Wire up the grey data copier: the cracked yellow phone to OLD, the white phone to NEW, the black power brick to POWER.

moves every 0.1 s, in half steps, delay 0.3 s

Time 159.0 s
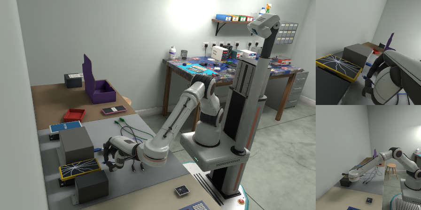C526 R457673453454587515453461579000t525555653i526580657m509564589r486562579l469560572e557597505

R502500499530498510500
R502502499528498511500t502512495
R502502499528500511500i504483488
R502500499528500511500
R500500500523500510500
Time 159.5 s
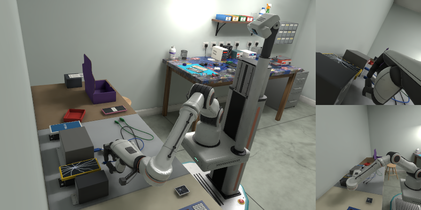C526 R457673453448576537455438564000t525556653i526581657m509564589r486562579l469560572e555606497

R500500500516500509500
R501500502508500505500
Rt501510496i501484489
Rt500505499i500488492m500500499
Rt500501500i500491493
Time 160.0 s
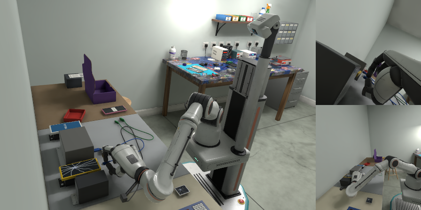C526 R457673453442563552460423549000t526556653i528581657m509564589r486562579l469560572e554614491

hold
Ri502492494
Rt500504499
hold
R501498502500502500500
